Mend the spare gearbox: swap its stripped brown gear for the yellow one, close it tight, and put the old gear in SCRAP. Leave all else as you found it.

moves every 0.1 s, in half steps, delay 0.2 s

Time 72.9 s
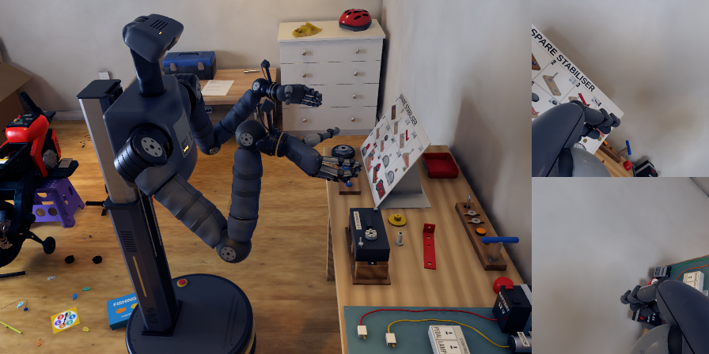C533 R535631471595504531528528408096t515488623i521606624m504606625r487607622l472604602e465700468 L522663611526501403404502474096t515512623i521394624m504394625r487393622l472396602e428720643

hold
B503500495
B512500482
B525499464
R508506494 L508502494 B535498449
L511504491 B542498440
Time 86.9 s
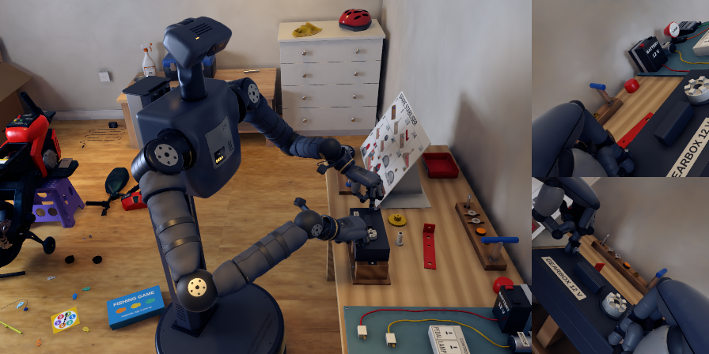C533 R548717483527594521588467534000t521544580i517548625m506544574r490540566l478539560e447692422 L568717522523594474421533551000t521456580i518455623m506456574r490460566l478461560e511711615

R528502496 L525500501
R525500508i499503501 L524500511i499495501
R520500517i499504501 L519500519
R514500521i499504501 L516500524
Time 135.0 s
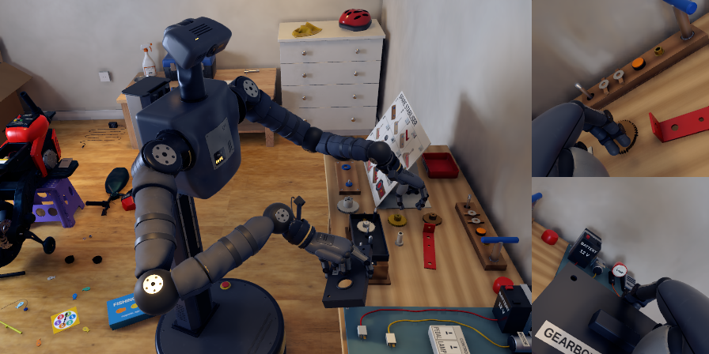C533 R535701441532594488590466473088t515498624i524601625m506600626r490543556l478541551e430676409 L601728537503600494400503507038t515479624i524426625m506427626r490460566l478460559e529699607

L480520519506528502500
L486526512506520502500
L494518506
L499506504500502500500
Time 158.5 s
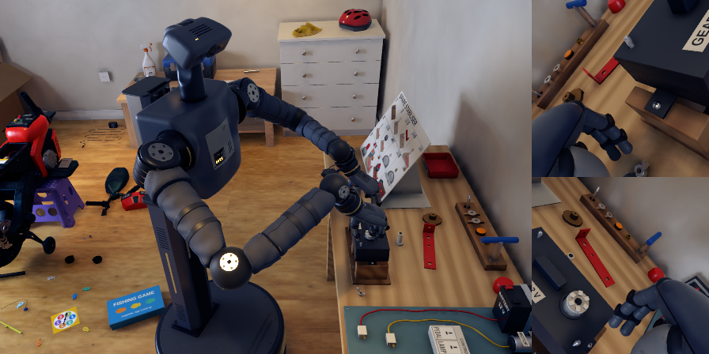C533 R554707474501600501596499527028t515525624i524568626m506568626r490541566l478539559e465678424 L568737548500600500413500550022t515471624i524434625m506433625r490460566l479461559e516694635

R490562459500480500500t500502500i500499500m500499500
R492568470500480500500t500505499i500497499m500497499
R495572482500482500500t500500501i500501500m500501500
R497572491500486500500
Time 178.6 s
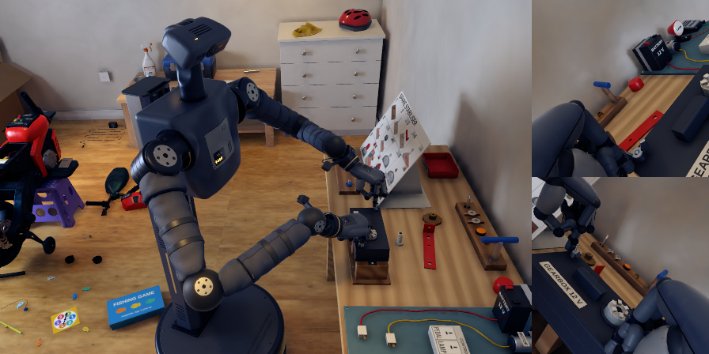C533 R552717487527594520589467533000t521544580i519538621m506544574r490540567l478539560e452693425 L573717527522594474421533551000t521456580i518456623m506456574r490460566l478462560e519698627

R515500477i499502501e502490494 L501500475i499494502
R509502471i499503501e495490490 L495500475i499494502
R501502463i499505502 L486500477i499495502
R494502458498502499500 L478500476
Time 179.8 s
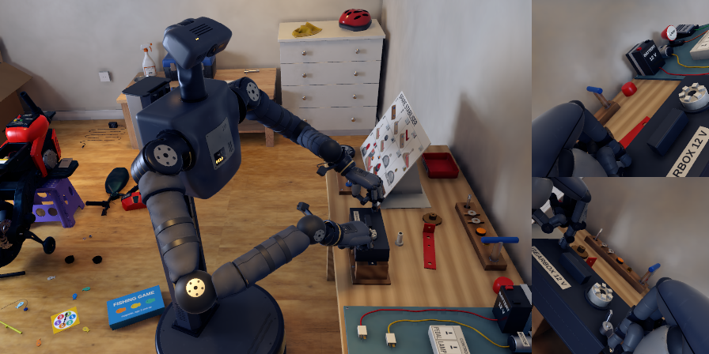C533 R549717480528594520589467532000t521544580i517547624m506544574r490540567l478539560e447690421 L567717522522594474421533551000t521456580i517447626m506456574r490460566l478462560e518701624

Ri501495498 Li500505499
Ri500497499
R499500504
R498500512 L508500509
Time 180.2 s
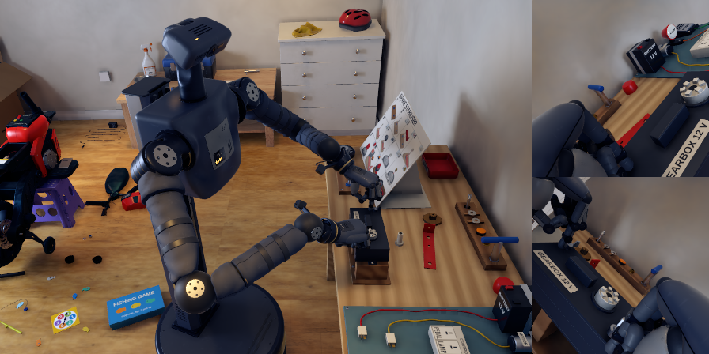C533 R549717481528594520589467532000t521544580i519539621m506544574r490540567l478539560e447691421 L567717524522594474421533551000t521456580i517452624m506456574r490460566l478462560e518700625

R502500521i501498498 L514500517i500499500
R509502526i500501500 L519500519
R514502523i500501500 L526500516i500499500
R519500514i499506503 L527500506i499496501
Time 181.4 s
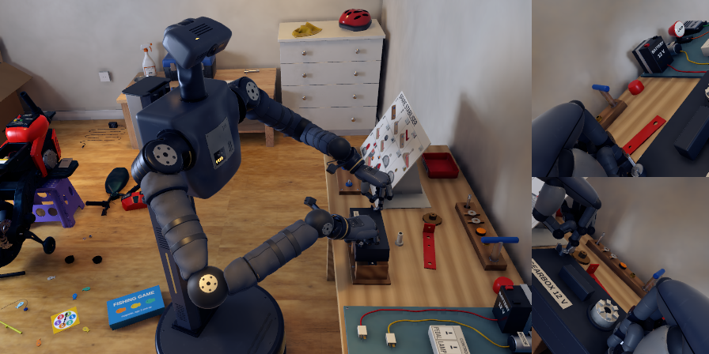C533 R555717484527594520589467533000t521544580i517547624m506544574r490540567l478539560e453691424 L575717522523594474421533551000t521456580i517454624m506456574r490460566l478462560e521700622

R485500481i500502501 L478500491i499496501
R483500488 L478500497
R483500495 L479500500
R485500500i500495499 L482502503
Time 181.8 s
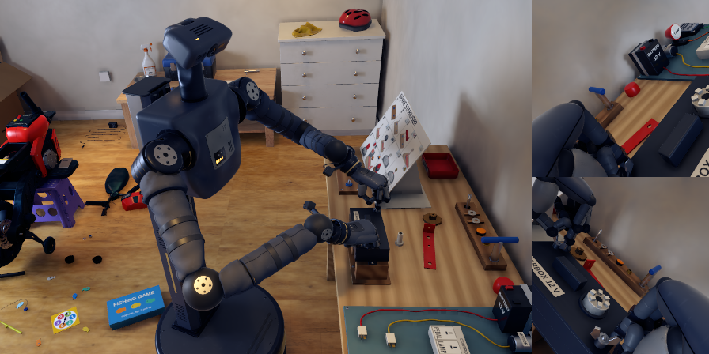C533 R553717480528594520589467532000t521544580i516554626m506544574r490540567l478539560e450690422 L571717520523594474421533551000t521456580i517449625m506456574r490460566l478462560e520701621

R487500502i500494498 L484502505i500502499
R488500505i501493498 L487502509i500503499
R489500507i501493498 L488502511i500504499
R491500510i501492498 L492502512i501506498
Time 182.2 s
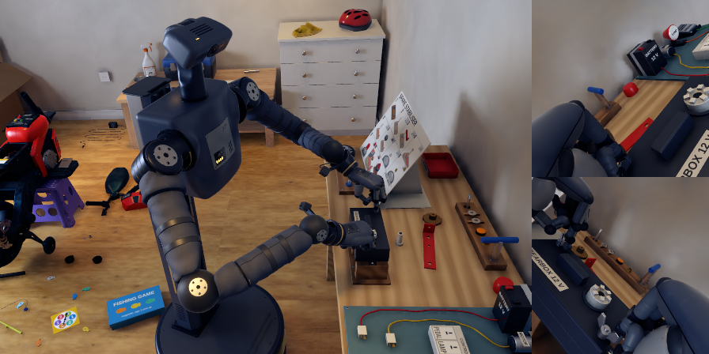C533 R551717479528594520589467532000t521544580i516553626m506544574r490540567l478539560e448690421 L569717521523594474421534551000t521456580i516446626m506456574r490460566l478462560e519702622

R490500512i501491497 L494502513i501506498
Ri502491497 L496500513i502511497
R497500510 Li502514496
Ri501494498 Li502514496
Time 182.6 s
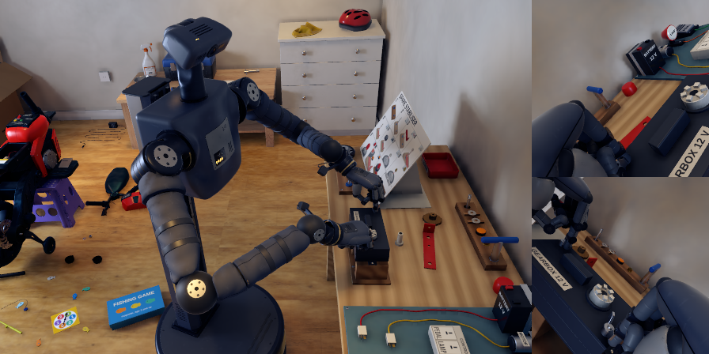C533 R550717480528594520589467532000t521544580i517548625m506544574r490540567l478539560e447691421 L568717521522594474421533551000t521456580i516443627m506456574r490460566l478462560e518701623

Li501515495
Li501515495
Li502515495
Ri500498499 Li503516495
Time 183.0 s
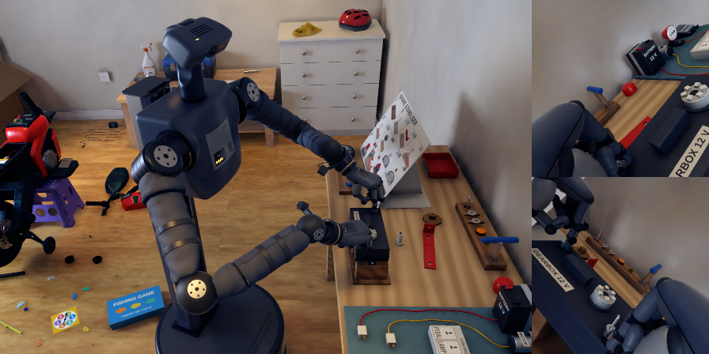C533 R550717480528594520589467532000t521544580i518544623m506544574r490540567l478539560e447691421 L568717521522594473421533551000t521456580i516445626m506456574r490460566l478462560e518701623

Li503516494
R495500509i500499500 Li502514495
R492500519 L495500511i501514495
R490500524i500501500 L494500513i502516494
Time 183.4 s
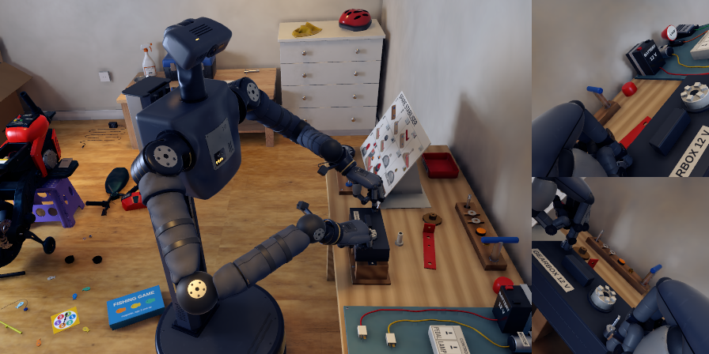C533 R550717481528594520589467532000t521544580i518544623m506544574r490540567l478539560e447691421 L568717521522594473421533551000t521456580i518447626m506456574r490460566l478462560e518701623

R494498521 L495500515i502518493
R497498516i499500500 Li501517494
Ri499504501 L493500510i498517493
Li499518493
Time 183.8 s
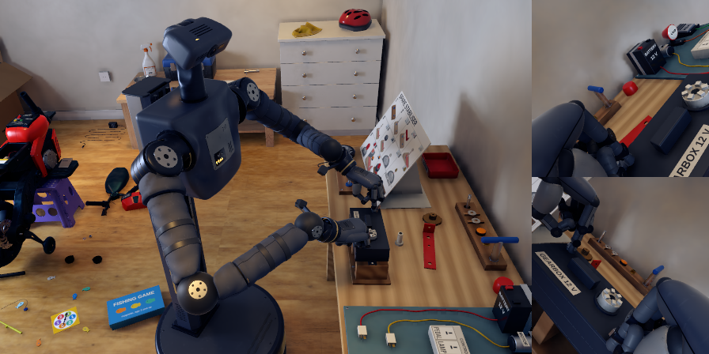C533 R549717483528594520589467532000t521543580i518544623m506544574r490540567l478539560e448692422 L568717522523594474421533551000t521456580i522448626m506456574r490460566l478462560e518701624

Ri499502501 L497502516i504518493
Ri499505502
Ri499503501 Li504517493
Ri499505501
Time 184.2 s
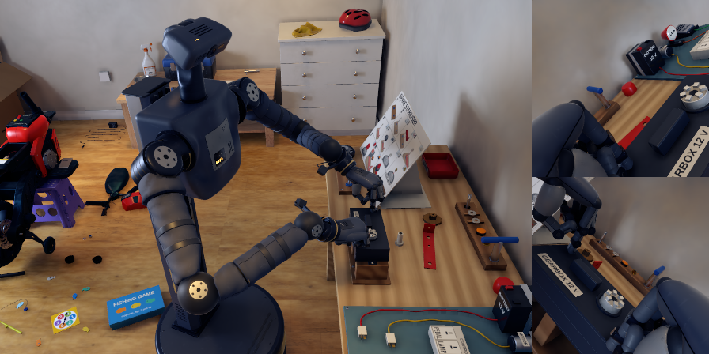C533 R549717483528594520589467532000t521543580i518544623m506544574r490540567l478539560e448692422 L568717521522594473421533551000t521456580i517451625m506456574r490460566l478462560e518701624

R502500507 Li504518492
R509498513
R511498518i499504501
R510498516i499505502
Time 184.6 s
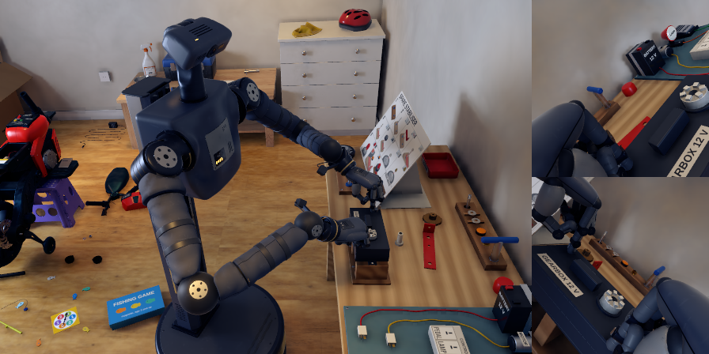C533 R549717484528594520589467532000t521543580i518544623m506544574r490540567l478539560e449692423 L568717521523594473421534551000t521456580i517451625m506456574r490460566l478462560e518701624

R505498510i499506502 Li504518492
hold
Ri498507502
Ri498508502
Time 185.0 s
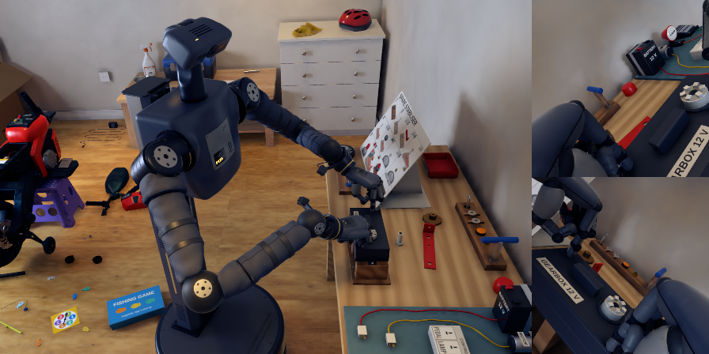C533 R550717485527594520589467532000t521543580i518544623m506544574r490540567l478539560e450693424 L568717521523594473421534551000t521456580i517451625m506456574r490460566l478462560e518701624

hold
R505498506i498511503 Li505519491
R510498507i498512503
R515498507
R513498504i497513504
R510498501i497514504
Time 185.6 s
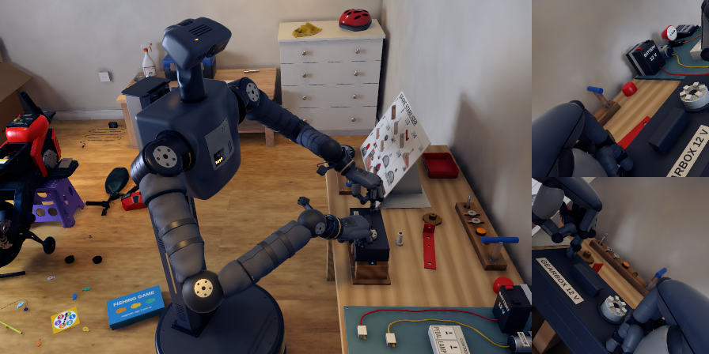C533 R551717486527594520589467532000t521543580i518543623m506544574r490540567l478539560e451693425 L567717522523594473421534551000t521456580i517451625m506456574r490460566l478462560e518701624

Li505520491
hold
Ri497515504
Ri497516505
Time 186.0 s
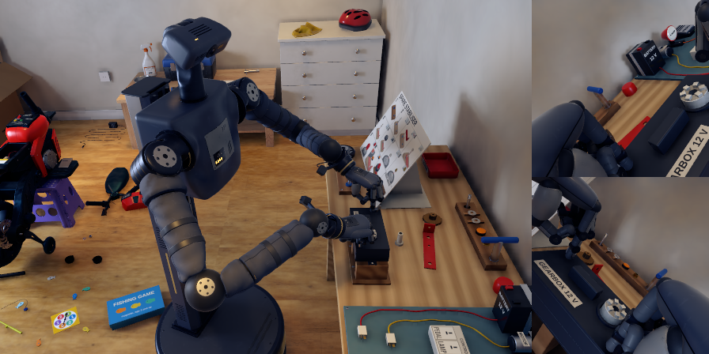C533 R552717486527594520589467533000t521544580i518543623m506544574r490540567l478539560e452693425 L567717522523594473421534551000t521456580i517451625m506456574r490460566l478462560e518701624

Ri497517505
hold
R506500502
R502500501i497518505
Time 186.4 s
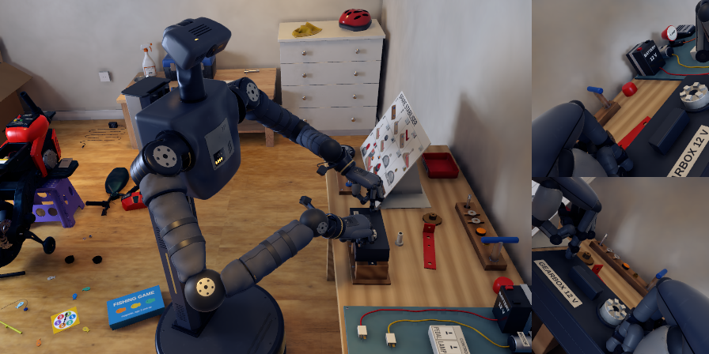C533 R552717486527594520589467533000t521544580i518544623m506544574r490540567l478539560e452693425 L568717521523594473421534551000t521456580i517452625m506456574r490460566l478462560e518701624

R496500501i496519505
R493500502 Li505520490
R495494503i497517504
R499480502
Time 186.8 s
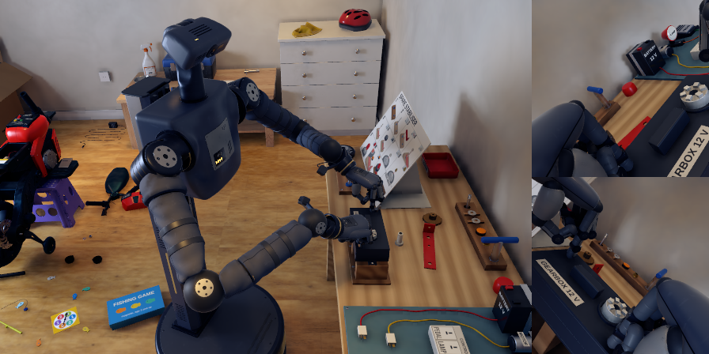C533 R551717486527594520589467532000t521544580i517550625m506544574r490540567l478539560e450693424 L568717521523594473421534551000t521456580i517452625m506456574r490460566l478462560e518701624

R504468499i497514502
R514464494 Li505519490
R522468488
R531474482i498509501
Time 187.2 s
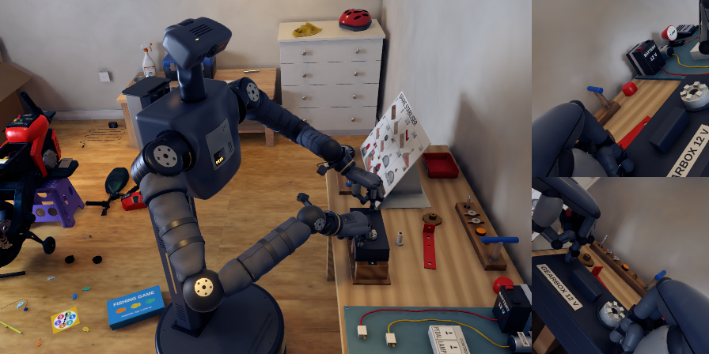C533 R551713486527594521589468533000t521544580i516556627m506544574r490540567l478539560e452691424 L567717522523594473421534551000t521456580i517453624m506456574r490460566l478462560e518701624

R524484489i501494499 Li505519490
R512490495i501491498
Ri502490498 Li505518491
Ri501493498
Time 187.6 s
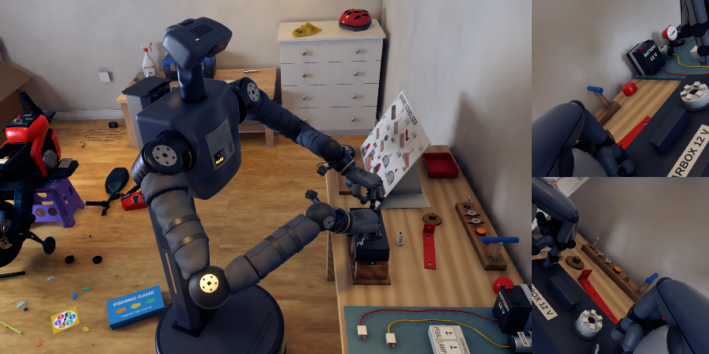C533 R556710483527594520589467532000t521544580i516555627m506544574r490540567l478539560e455688423 L568717522523594473421534551000t521456580i518455623m506456574r490460566l478462560e518701624

Li504517492
Li504515493
hold
hold
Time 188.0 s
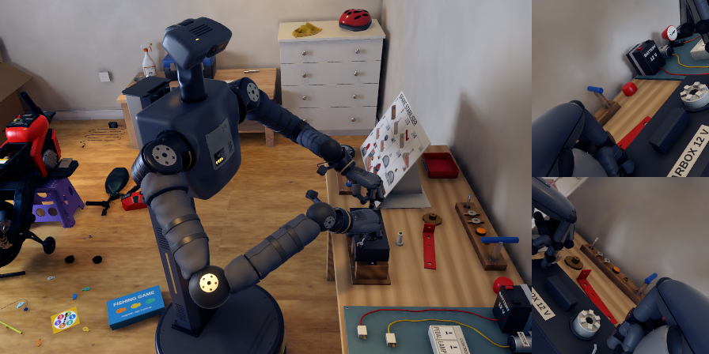C533 R556710482528594520589467532000t521544580i517547624m506544574r490540567l478539560e455689423 L568717522523594473421534551000t521456580i518455624m506456574r490460566l478462560e518701624

hold
R498496508e501494496
R497496510 Li503514493
hold
Li503513494
hold
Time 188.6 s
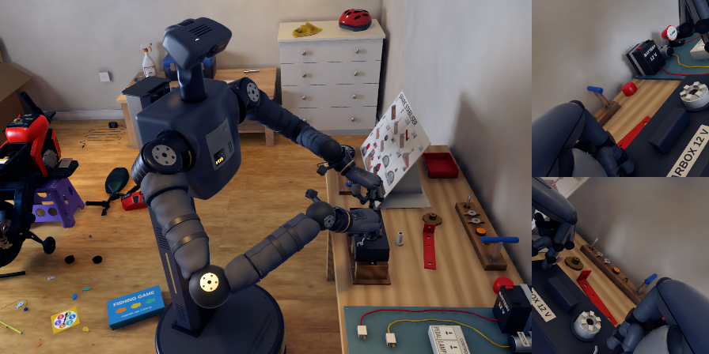C533 R556709483528594520589467532000t521544580i517547624m506544574r490540567l478539560e455688423 L567717522522594473421534551000t521456580i518454624m506456574r490460566l478462560e518701624

Li503513494
R494498506 Li503513494
R483498514
R474500517 Li503512495
R471504518
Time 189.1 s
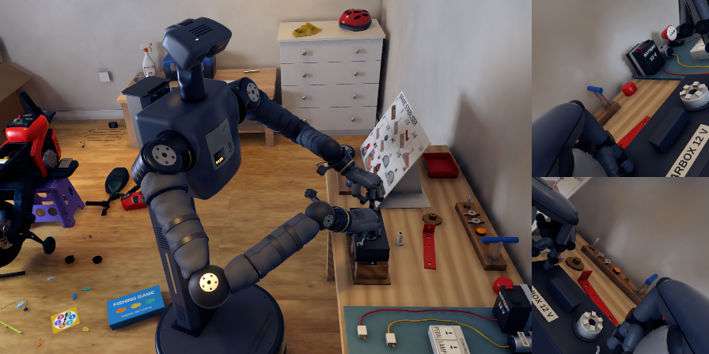C533 R554709484528594520589467532000t521544580i517547624m506544574r490540567l478539560e454688423 L567717522522594473421534551000t521456580i517454624m506456574r490460566l478462560e518701624

R476512516500498500500 Li502512495
R486520512
R494526506 Li502512495
R499528504 Li500511495
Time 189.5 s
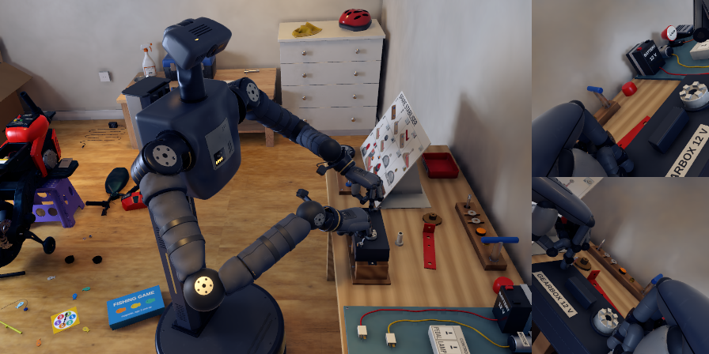C533 R550712486528594520588467533000t521544580i517547624m506544574r490540567l478539560e451690423 L567717522523594474421533551000t521456580i519454624m506456574r490460566l478462560e518701624

R503522503 Li499510495
R509510505
R511502505 Li498506497
R514498502 Li496502499
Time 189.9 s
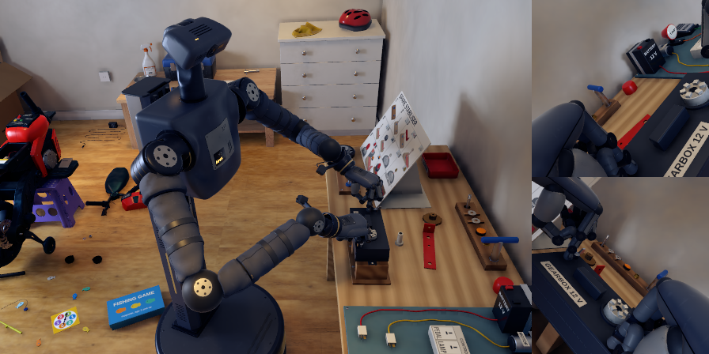C533 R550717487527594520588467533000t521544580i517547624m506544574r490540567l478539560e451692424 L567717523523594474421533551000t520457581i522459622m506456574r490460566l478462560e518701625

R511500497 Li495495502
Li498498501
R501500498 Li498493502
Li497493503
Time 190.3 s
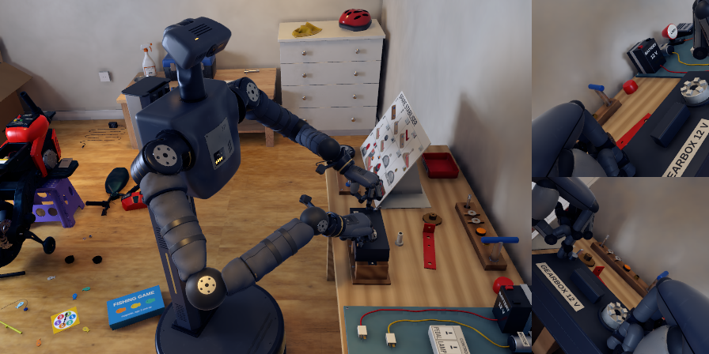C533 R552717487527594520588467533000t521544580i517547624m506544574r490540567l478539560e452692425 L567717523523594474421533551000t521457581i518459622m506456574r490460566l478462560e517701625

R502500501
R502500499 Li496489504
R506500495 Li496488504
R509502492 Li496487504
R511502493 Li496486505
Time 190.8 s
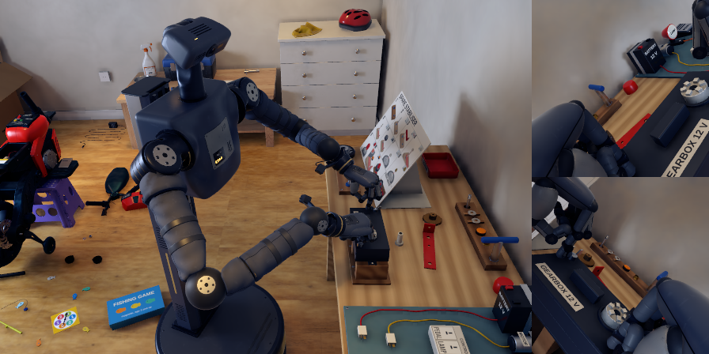C533 R552717487528594520588467533000t521544580i517547624m506544574r490540567l478539560e452692424 L566717524523594474421533551000t521456580i519459621m506456574r490460566l478462560e517701625

R511502493
R511502491 Li496486505
Ri500503501 Li496487504
R509502490i499503501 Li496486504
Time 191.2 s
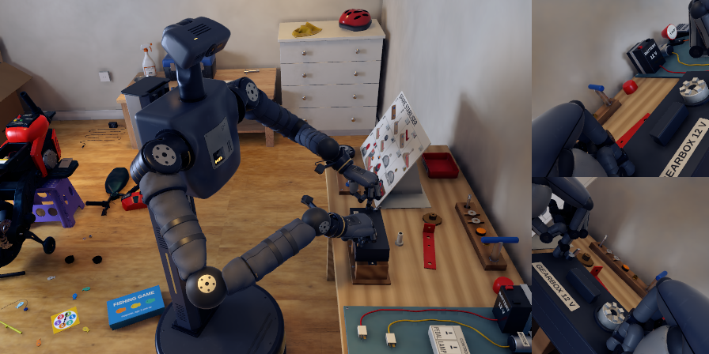C533 R554716486527594521588467533000t521544580i518544623m506544574r490540567l478539560e453692425 L566717524522594474421533551000t521456580i518456623m506456574r490460566l478462560e517701625

hold
Ri499507502 Li495485504
R507502490
R505502491i498508503 L509500499i495484504
R501502496i498509503 L504500499
R496502499 L499500502
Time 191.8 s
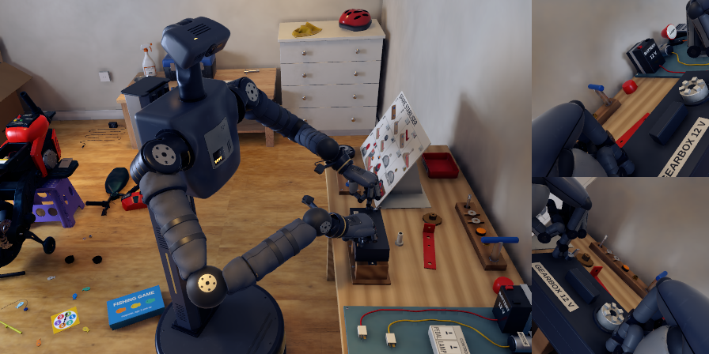C533 R554716486527594521588467533000t521543580i518544623m506544574r490540567l478539560e453691425 L566717524522594474421533551000t521456580i518455623m506456574r490460566l478462560e517701625

R495502503 L498500501i495484503
R494498505i498507502 L498496501
R497488503 L500486500
R499476502499500504500i500498500 L502472499501500502500
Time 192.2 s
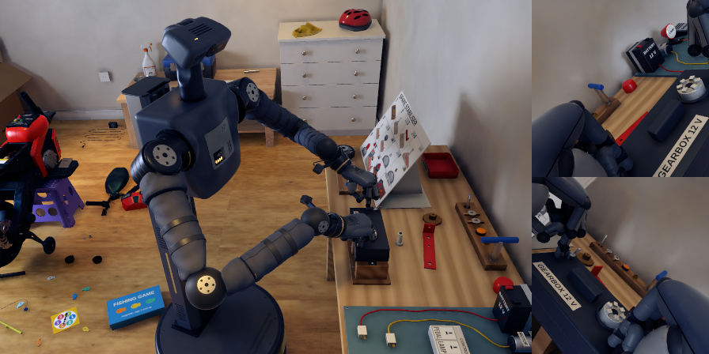C533 R553716487528594520588467533000t521544580i517552626m506544574r490540567l478539560e452692424 L565717524522594474421533551000t521456580i517450625m506456574r490460566l478462560e517701626

R500466500493500508500i501496499 L505458497508500507500i496489502e536478484
R502464501489500515500i501496499 L510454495515500513500i496490502
R506468502482500524500i500497499 L517460493523500520500i498496501
R504476499479500529500 L522474488528500523500i501507498
